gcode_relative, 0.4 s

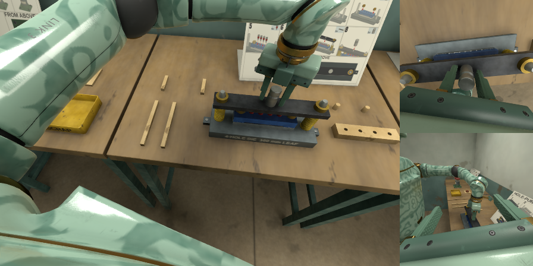R 453 -259 1231, 2 100 -9, 95 1 30, 110. L 522 -13 981, 0 0 -100, -8 -100 0, 38. Base. Camera 143 27 1331, 51 21 -84, 38 -92 0

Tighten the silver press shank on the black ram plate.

T2 G91 G1 X0.4 Y-0.8 Z-0.7 A-0.1 B0.0 C46.8 S38.4
